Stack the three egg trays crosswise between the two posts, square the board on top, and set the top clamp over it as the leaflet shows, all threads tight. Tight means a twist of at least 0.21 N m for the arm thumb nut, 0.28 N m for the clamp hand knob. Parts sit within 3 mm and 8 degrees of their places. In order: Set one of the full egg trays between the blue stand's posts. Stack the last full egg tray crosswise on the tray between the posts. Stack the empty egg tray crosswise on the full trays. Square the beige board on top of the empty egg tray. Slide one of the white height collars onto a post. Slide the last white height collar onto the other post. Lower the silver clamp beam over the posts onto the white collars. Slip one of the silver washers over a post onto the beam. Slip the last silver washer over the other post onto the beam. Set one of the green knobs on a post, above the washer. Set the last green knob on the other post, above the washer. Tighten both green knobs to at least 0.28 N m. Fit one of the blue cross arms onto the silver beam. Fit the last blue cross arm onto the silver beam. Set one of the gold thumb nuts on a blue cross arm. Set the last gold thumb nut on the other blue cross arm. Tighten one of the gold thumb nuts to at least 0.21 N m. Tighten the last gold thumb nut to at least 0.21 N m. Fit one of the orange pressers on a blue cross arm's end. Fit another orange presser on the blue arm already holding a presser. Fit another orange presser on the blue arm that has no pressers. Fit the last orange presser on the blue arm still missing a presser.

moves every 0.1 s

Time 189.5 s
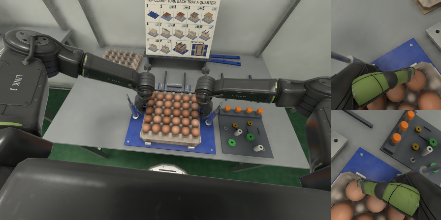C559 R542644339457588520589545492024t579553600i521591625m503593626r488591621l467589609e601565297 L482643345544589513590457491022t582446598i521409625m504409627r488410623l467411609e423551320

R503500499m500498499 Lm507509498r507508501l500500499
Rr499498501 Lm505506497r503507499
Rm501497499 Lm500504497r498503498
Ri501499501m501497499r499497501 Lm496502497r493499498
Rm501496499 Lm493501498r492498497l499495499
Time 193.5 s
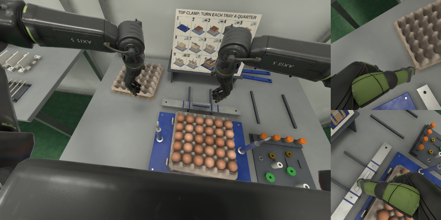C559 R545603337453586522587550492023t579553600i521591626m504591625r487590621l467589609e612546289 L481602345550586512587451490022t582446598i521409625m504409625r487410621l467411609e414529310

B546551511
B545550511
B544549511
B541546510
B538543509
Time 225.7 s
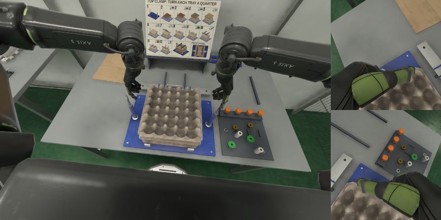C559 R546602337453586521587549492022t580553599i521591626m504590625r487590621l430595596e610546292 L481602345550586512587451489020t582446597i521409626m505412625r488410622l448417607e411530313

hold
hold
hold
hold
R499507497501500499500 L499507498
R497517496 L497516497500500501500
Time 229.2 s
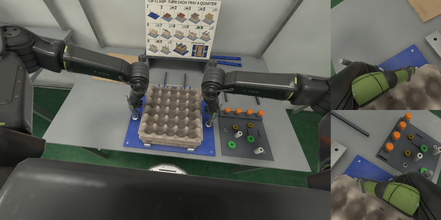C559 R544631335457588521589545491023t580553599i521591626m504591625r487590621l430595596e605560294 L479630343546588512589455490020t582446597i521409626m505412625r488410622l448417607e415545317

hold
R500491498 L499491499
R500481499 L500481499
R501468500 L501468500
R503459501500500501500 L503459501500500499500
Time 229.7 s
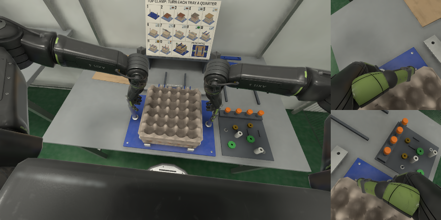C559 R544621336457588521588546491023t580553599i521591626m504591625r487590621l430595596e606557294 L479620343546588512589455490020t582446597i521409626m505412625r488410622l448417607e414541316

R504454502501500503500 L504453502500500497500
R505455502501500504500 L504454503500501497500e495477493
R504464501e507482496 L504464502500501498500
R502476501500499501500e503486498 L503476501e501491498
R501488501500499501500 L501488501500500499500e498495498
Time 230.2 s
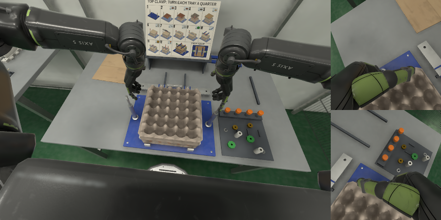C559 R546603337453586522586550492023t580553599i521591626m504591625r487590621l430595596e610547292 L482602345549586512587452489020t582446597i521409626m505412625r488410622l448417607e411531313

Le499499499
hold
L500499498
hold
hold
Lt500502502i500499500m500501500
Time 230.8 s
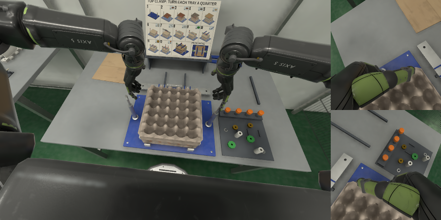C559 R546603337452585522586550492023t580553599i521591626m504591625r487590621l430595596e610546291 L482601344550586512587451489020t582446597i521409626m505412625r488410622l448417607e411530313

Lt494515512i498495500m499511498r500507499l501501500
Lt477536523i496490499m500534480r500525491l510515500
Lt451552525i495490499m501540462r501544470l525537487
Lt440547515i496491498m502530458r502540453l528541466
Lt455532504i497494498r502523456l516527457
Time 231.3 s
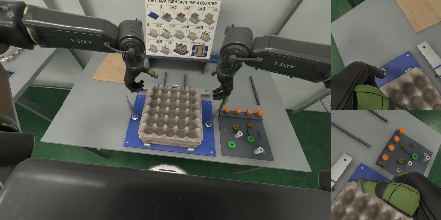C559 R546603337452585522586550492023t580553599i521591626m504591625r487590621l430595596e610546291 L482601344550586512587451489060t529501626i516397624m506455584r489457583l473460584e411530313

Lt477517498i499497499l506508468
Lm501501494l502498486
Lt497504499m500500495r500500497l501500494
Rt501499500i500501500m500499500 Lm500500496
Rt495486510i499504500m500489498r500494500l501499501 Lt499500500r500500499
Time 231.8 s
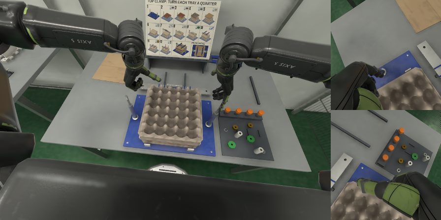C559 R546603337452585522586550492023t580552600i521591626m504590625r487590621l430595596e610546291 L482601344550586512587451489072t515513623i515395624m506456574r490460567l478461560e411530313

Rt478465522i497509500m500469485r500473492l513486509
Rt452448524i495513498m502456462r502454470l535461506
Rt441452515i495510498m502467456r502459452l546447480
Rt454466502m502484469r503478458l533459456
Rt479483497l516484459
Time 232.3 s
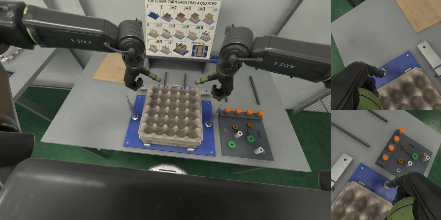C559 R546603337452585522586550492068t518492624i515605624m506544579r490540573l479538572e610546291 L482601345550586512587451489071t515512623i515395624m506456574r490460566l479461560e411530313

Rt493493498m500499494r500499493l504499481
Rr500500495l500500494
Rl500500498
Rm500500499r500500498
Rr500500499 B501501500
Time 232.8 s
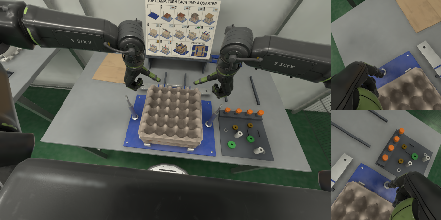C559 R546603337452585522586550492071t515488623i515605624m506544575r490540567l479539560e610546291 L482601345550586512587451489071t515512623i515395624m506456574r490460566l479461560e411530313

B504506501
B509514503
B515522504
B521530506
B526537507
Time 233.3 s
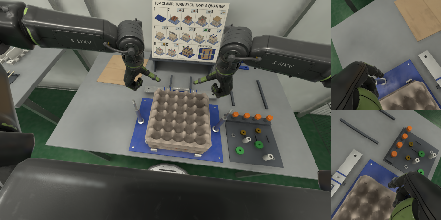C559 R545603338452585522586550492072t515488623i515605624m506544575r490540567l479539560e611547291 L481601345550586512587451489071t515512623i515395624m506456574r490460566l479461560e412530312

B530543508
B533548509
B535552510
B537554510
B538556511
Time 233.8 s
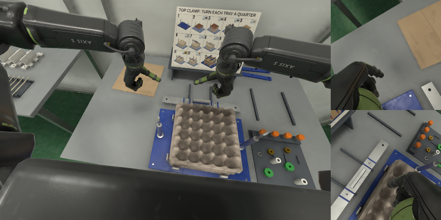C559 R546603337452585522586550492072t515488623i515605624m506544575r490540567l479539560e613546289 L481601345550586512587451489071t515512623i515395624m506456574r490460566l479461560e414530311

B539557511
B538556511
B536553510
B534550510
B530544508
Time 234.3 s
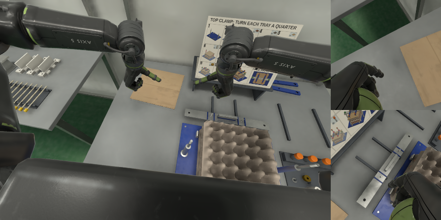C559 R546603337453585521586550492072t515488623i515605624m506544575r490540567l479539560e614546288 L482602344550586512586451489071t515512623i515395624m506456574r490460566l479461560e414530310

B527539507
B522532506
B517526505
B512518504
B507509502
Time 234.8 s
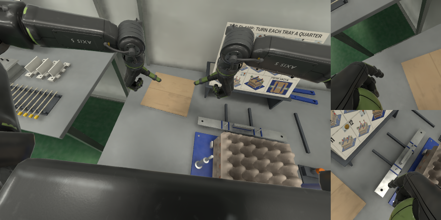C559 R546603336453585521586550492072t515488623i515605624m506544575r490540567l479539560e612546290 L482601344550586512586451489071t515512623i515395624m506456574r490460566l479461560e413530311

hold
hold
hold
hold
hold
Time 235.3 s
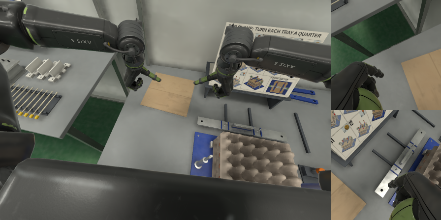C559 R546603337452585522586550492072t515488623i515605624m506544575r490540567l479539560e610546292 L481601345550586512587451489071t515512623i515395624m506456574r490460566l479461560e411530313

L498500501
hold
hold
hold
hold
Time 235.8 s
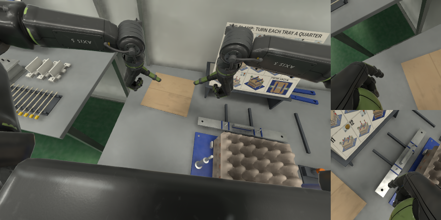C559 R546603337452585522586550492072t515488623i515605624m506544575r490540567l479539560e610546291 L482601345550586512587451489071t515512623i515395624m506456574r490460566l479461560e411530313

hold
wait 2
R500500500t500501500i500499500 L500500500t500499501i500502501
R499505502500499499500t500511501i500489501 L499505504501502501500t500488501i500517499
R498512506500498498500t500515501i500489501 L498512509501504502500t500489501i500517498
R497522512501497496500t500514499i500485496 L497522517502507503500t500487499i500514495
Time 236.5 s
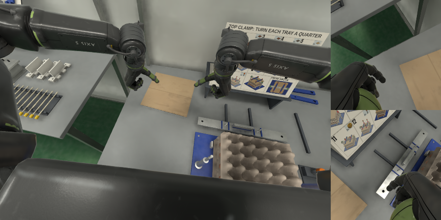C559 R545607339454586521587548494054t515500624i515594625m506544575r490540567l479539560e609548293 L481605348549587511587453485052t515501624i515411623m506456574r490460566l479461560e412532314

R497531517501496494500t500511493i500486488 L496531524503511505500t500489494i501512484
R496540522501494493500t501513485i501486483 L494540531504513506500t500487486
R495544525502494492500t501510485i500496492 L494546536505515507500t501489484i500503492
R495547525502494491500t500504491i500497494 L494548538506516507500t500493493i499501500
R495547525502493491500t499502497i500497498r500500499 L494548537506516507500t500490499i501511496m500500498r500500498l500500498e522525510
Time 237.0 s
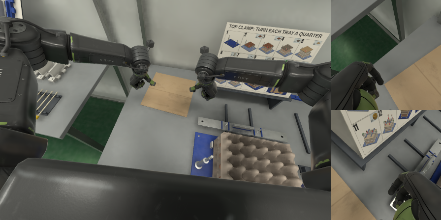C559 R544631352465592517594535505032t516515609i515579610m506544575r490540567l479539560e598557300 L478629366540592505584466459031t516485610i515421610m506456574r490460566l479461560e419543318

R495548526502493491500t500501498i501498497 L494548537506516507500t499499500i500502499m501500500r500500499l501500500
R495548526502493492500i500500499 L494548537506516508500t500493497i501507498m500500498r500500498l500500498
R495548525502493492500 L494549538506516508500t500503496i499494500m500500501r500500501l500500501
R495547524502494492500 L494547537506515507500
R495543522502495492500 L495543531505513506500
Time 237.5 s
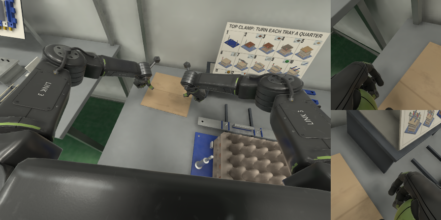C559 R542657366477596515596520518030t516516607i516578608m506544575r490540566l479539560e578571306 L474656387528596503572482433028t515482607i516423607m506456574r490460566l478461559e433561321

R497536517502496494500 L496537524504511505500
R498527509501497497500 L498528514503506503500
R500519502501499499500 L500518504
R501509499 L501508499
L500502498501500500500
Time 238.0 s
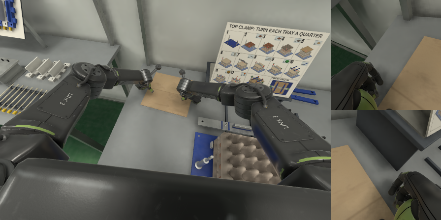C559 R541669370481597516597515521030t516516607i516578608m506544575r490540566l479539560e566580305 L473667392525597504567486427029t515483607i516422607m506456574r490460566l478461560e442573319

L500499499
hold
R500500499 L501499499
R500505499501500500500 L502503498
R500509498 L503508497e506514495
R500511498501500499500 L502510498e507517494
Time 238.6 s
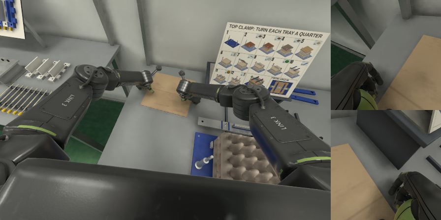C559 R541671370481597517597515521030t516516607i516578608m506544575r490540566l479539560e565581304 L474670392525597504567486427029t515483607i516422607m506456574r490460566l478461560e444576318

R500509499 L500509498e507515494
R499505499 L500505498
hold
hold
R496502500 L505501497i500500501
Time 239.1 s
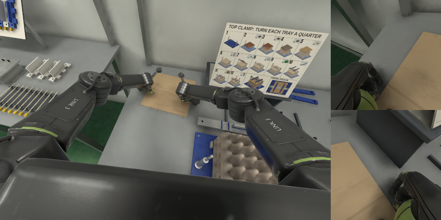C559 R542674371483597518597513521030t516516607i516577607m506544575r490540566l479539560e563583304 L474672393524597505567487427029t515483607i516422607m506456574r490460566l478461560e445580318

R492501501 L508500496
R490501501i500501502 L510500495
R490500500 L510500495i500499502
R492498499 L508498495
R493496500 L508495496
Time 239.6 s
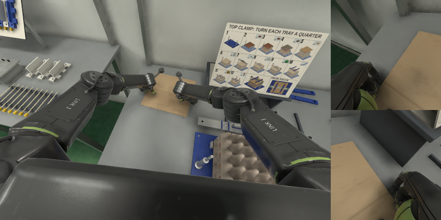C559 R538673372483597517597513521031t516516607i515581608m506544575r490540566l479539560e559583304 L477672392524597505568487427030t515483607i515419608m506456574r490460566l478461560e447579318

R494494500 L506493497i500503501
R496491500i501495500 L505490497
R497489499 L504489497i501507499
R497488498i501492498 L504488497i501508498
R497487498i502491498 L504487496i502509497
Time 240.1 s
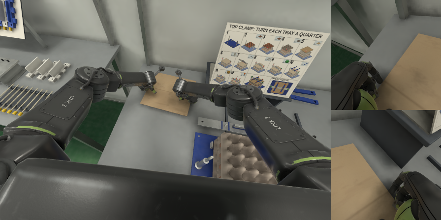C559 R538670371483597517597513521032t516516607i515583609m506544575r490540566l479539560e561581305 L477668390524597505568487428032t515483607i515417610m506456574r490460566l478461560e444576318

R497484497i502490497 L504485495i502510497
R497480492501498501500i502490497 L504481488501500500500i502511496
R498475485501497501500i502490497 L506475479501499499500
R499468478502496500500i502489497 L507468471502498499500i502511496
R499463474502496500500 L507464465502498499500i502511497
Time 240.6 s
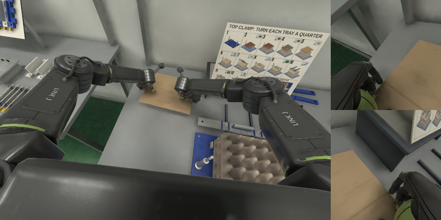C559 R539659365483597518596513523032t516516607i515582608m506544575r490540566l479539560e573573306 L477657383524597507570488430031t515484607i515419608m506456574r490460566l478461560e434566320

R499459471502495500500i502488496 L507460461502498499500i502512497
R499458470502495501500 L507459460502498499500t501501500
R499458470502495501500i502488496 L507458460502498499500i502512497
R498458470502495500500i502488497 L507458460501498499500i502512497
R498457470502495500500i502487497 L507458459501498499500i502512497
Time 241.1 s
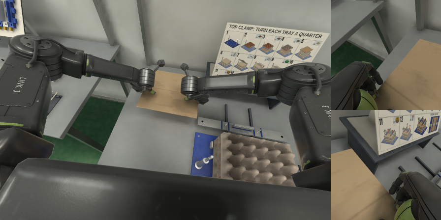C559 R540638350482596521595511529031t516516607i516580608m506544575r490540566l479539560e588560305 L478636364524596513575491434031t516484607i516420608m506456574r490460566l478461560e422552319

R498457470502495500500 L507458459502498499500i502513497
R499457470502494500500i502487496 L508458459502499499500i502513496
R498459470503494500500i502486496 L508459461502499499500e497478498
R498459471503495500500 L507460462502498499500i502513496e500476499
R498461473502495500500t499500500 L507462463501498499500i502514496
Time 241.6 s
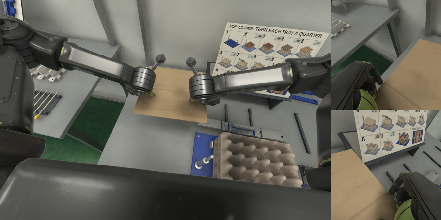C559 R542617334481595524593509536031t516516607i516580608m506544575r490540566l479539560e598549301 L479616344524595519579492439031t516484607i516420608m506456574r490460566l478461560e418541318

R498466477502495500500e506476495 L507467468501499499500
R497473480501496500500i502485495e501472497 L506474474501500499500
R496480485501497500500i503485495e499478498 L505481481501500499500
R495485491501497500500e499485499 L505485487i503514496
R495493495i503485495e497495501 L505493492i503515495
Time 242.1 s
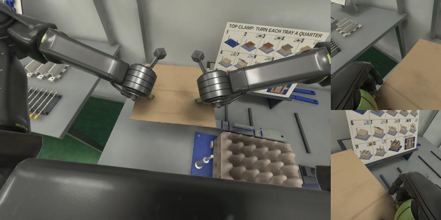C559 R543604326481595525591508540030t516516607i516579608m506544575r490540566l479539560e600537299 L479603333524595521581493442031t516484607i516421608m506456574r490460566l478461560e418534317

hold
Ri503484495
hold
hold
Li503515495
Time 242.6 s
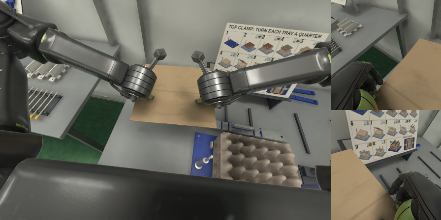C559 R543604325481595525591508540030t516516607i516579608m506544575r490540566l479539560e600537299 L479603332524595521581493442030t516484607i516421608m506456574r490460566l478461560e418535317

Ri503484495 B496496500
Li503516495 B490489499
Rt501500500i503483494 B483482499
B477475499
B472469498
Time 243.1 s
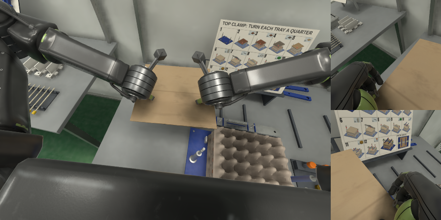C559 R544604324481595525591508540030t516516607i516579608m506544575r490540566l479539560e600537299 L480603332524595521581493442030t516484607i516421608m506456574r490460566l478461560e418534318

B467464497
B462459497
B459455497
Li503517494 B456452497
Rt499500500 B454450497
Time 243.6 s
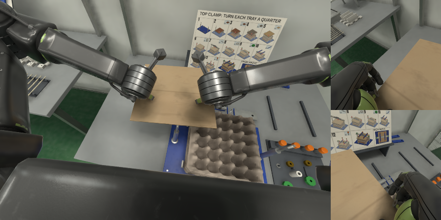C559 R543604325481595525591508540030t516516607i516579608m506544575r490540566l479539560e598537301 L479603332524595521581493442030t516484607i516421608m506456574r490460566l478461560e416534319

Ri503483494 B453449497
R495498499 B453449497
B455451497
B457454497
B459456497
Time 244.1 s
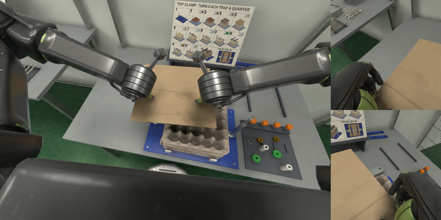C559 R543604325481595525591508540030t516516607i516578608m506544575r490540566l479539560e597537301 L479603333524595521581493442030t516484607i516422607m506456574r490460566l478461560e415535320

Ri503483493 B464461497
B468466497
B474472498
B479477499
B485484499
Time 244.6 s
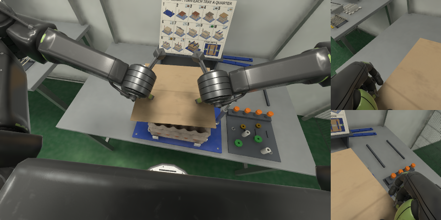C559 R543604326481595525591508540030t516516607i516578607m506544575r490540566l479539560e598537300 L479603333523595521581493442030t516484607i516422607m506456574r490460566l478461560e416535319

B492491499
hold
Ri503483494
hold
hold
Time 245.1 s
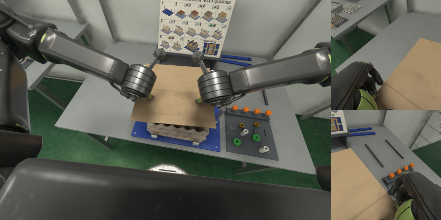C559 R543604325481595524591508540030t516516607i516578607m506544575r490540566l479539560e601537298 L479603332524595521581493442030t516484607i516422607m506456574r490460566l478461560e418535316

hold
hold
hold
hold
hold
